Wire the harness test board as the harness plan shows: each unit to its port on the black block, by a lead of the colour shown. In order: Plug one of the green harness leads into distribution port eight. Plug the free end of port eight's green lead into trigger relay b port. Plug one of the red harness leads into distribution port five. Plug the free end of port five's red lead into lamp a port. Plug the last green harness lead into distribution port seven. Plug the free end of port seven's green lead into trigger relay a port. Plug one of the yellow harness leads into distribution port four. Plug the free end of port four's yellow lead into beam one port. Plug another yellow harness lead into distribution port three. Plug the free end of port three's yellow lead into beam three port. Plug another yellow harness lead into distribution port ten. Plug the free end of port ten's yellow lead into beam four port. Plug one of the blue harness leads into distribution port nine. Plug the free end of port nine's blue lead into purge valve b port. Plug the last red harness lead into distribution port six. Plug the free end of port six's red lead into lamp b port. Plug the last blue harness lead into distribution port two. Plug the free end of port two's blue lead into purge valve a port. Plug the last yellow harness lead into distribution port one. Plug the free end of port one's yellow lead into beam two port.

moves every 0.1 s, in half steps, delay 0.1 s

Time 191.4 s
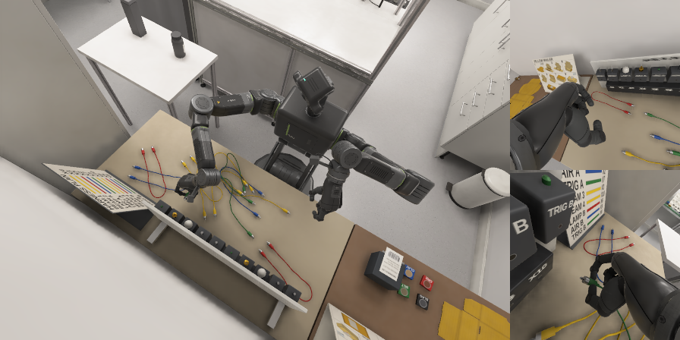C564 R446768347497599487409502541001t520533607i527555609m506545563r490543555l478542551e459709420 L564700314473596498493500600019t517477606i517430607m506456574r490460566l479461559e650681330

R510562514513492498500
R506548508t503511494i500488492
R503528503502498501500i501489493
hold
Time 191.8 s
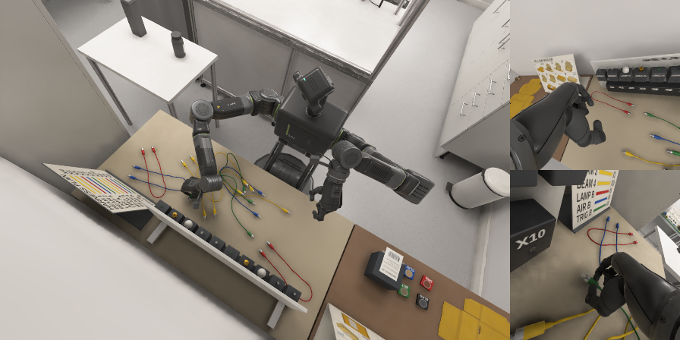C564 R447780350498600495407500537002t521533607i519556608m506545563r490543555l478542551e459713418 L564700315473596498493500600019t517477606i517430607m506456574r490460566l479461559e650681330

hold
hold
hold
Rt501508496i499490494
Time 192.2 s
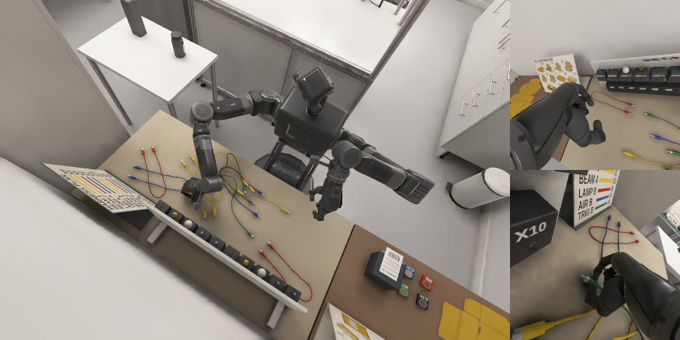C564 R447781350498600495407500537002t521533607i522556609m506545563r490543555l478542551e459713418 L564700315472596498493500600019t517477606i517430607m506456574r490460566l479461559e650681330

Rt500503499i499497498
Rt500499500i501500500
Rt500499500i501501500
Rt500498500i500502500
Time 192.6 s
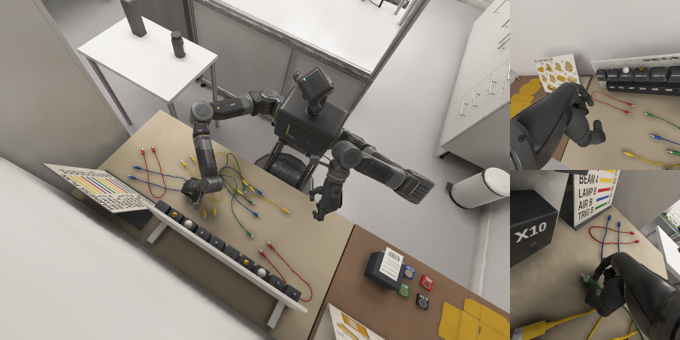C564 R447781350498600495407500537003t521533607i521557609m506545563r490543555l478542551e459713418 L564700315473596498493500600019t517477606i517430607m506456574r490460566l479461559e650681330

Rt500497500i500502500
Rt500494499i501507499m500500502r500499502l500499501
Rt498494501i499508499m500499506r500499504l501497503
Rt497498500r500497505l500499504
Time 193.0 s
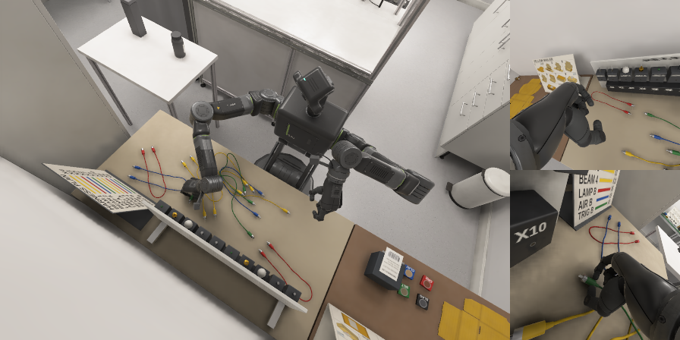C564 R447781350498600495407500537010t521528606i522562609m506545564r490542556l478541551e459713418 L564700315473596498493500600019t517477606i517430607m506456574r490460566l479461559e650681330

Rt497501500i497503500m500500506r500498506l500499503
R499498502497498501500m500500506r500499503l500500505
R500498500486494504500i498500500r500500502l501499504
R500498500474488508500r500500502l501500504e485494537
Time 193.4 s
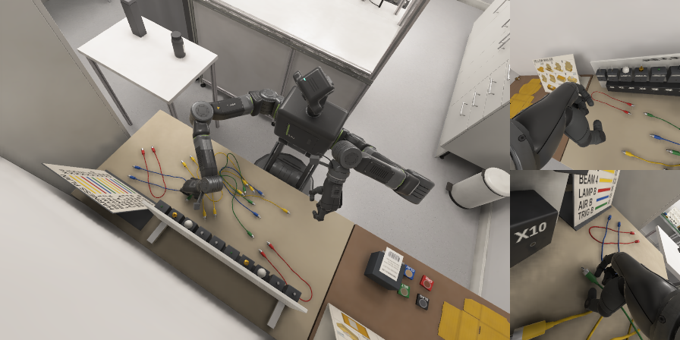C564 R447781350497600494407500536013t518527607i519566608m506544572r490540562l478539557e458713419 L564700315473596498493500600019t517477606i517430607m506456574r490460566l479461559e650681330

R500498500465486509500m500500501
R500498500463484510500r500500502
R500500500463484510500r500500502
R499500497463484510500
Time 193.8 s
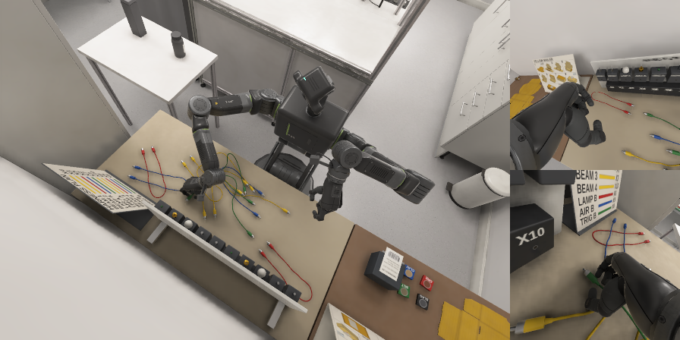C564 R447781348493596472404501527012t518528607i518566608m506544574r490540564l479539559e454713429 L564700315472596498493500600019t517477606i517430607m506456574r490460566l479461559e650681330

R499500497463484510500
R501500498465484509500
R502500501477488507500
hold
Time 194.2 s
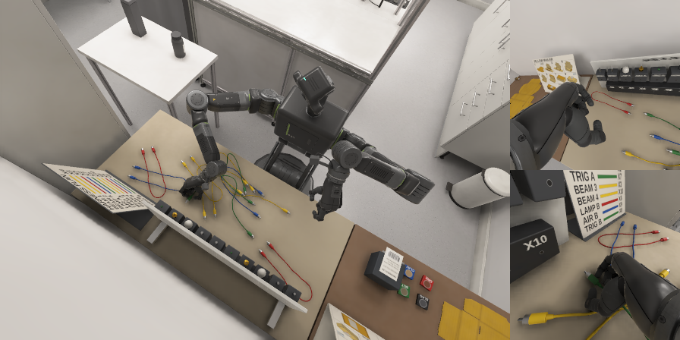C564 R447781347491586450401500517012t518528606i518566608m506544574r490540566l479539559e452717438 L564700315473596498493500600019t517477606i517430607m506456574r490460566l479461559e650681330

hold
hold
hold
hold
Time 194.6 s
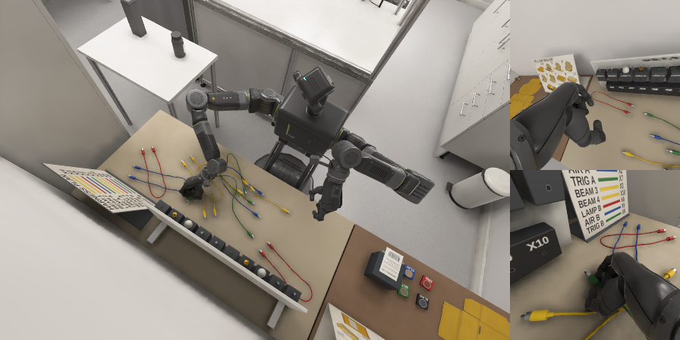C564 R447781347491585448401500516012t518528606i518566608m506544574r490540566l479539559e452717438 L564700315473596498493500600019t517477606i517430607m506456574r490460566l479461559e650681330

hold
hold
hold
hold
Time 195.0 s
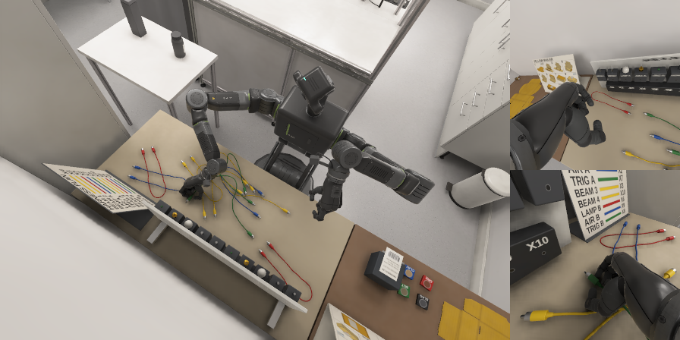C564 R446781347491585448401500516012t518528606i518566608m506544574r490540566l479539559e452717438 L564700315473596498493500600019t517477606i517430607m506456574r490460566l479461559e650681330

hold
hold
hold
hold
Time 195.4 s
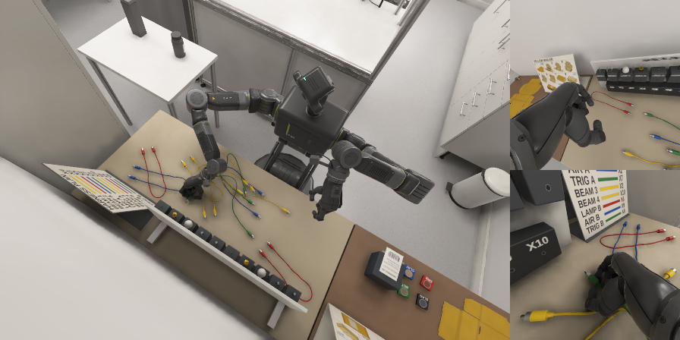C564 R446781347491585448401500516012t518528606i518566608m506544574r490540566l479539559e452717438 L564700315473596498493500600019t517477606i517430607m506456574r490460566l479461559e650681330

hold
hold
hold
hold
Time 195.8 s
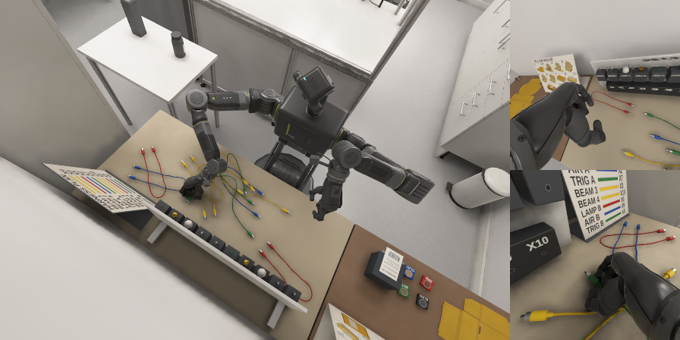C564 R446781347491585448401500516012t518528606i518566608m506544574r490540566l479539559e452717438 L564700315473596498493500600019t517477606i517430607m506456574r490460566l479461559e650681330

hold
hold
hold
hold
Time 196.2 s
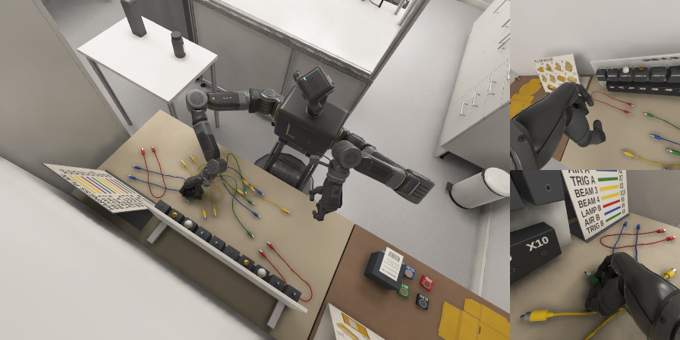C564 R446781347491585448401500516012t518528606i518566608m506544574r490540566l479539559e452717438 L564700315473596498493500600019t517477606i517430607m506456574r490460566l479461559e650681330

hold
hold
hold
hold
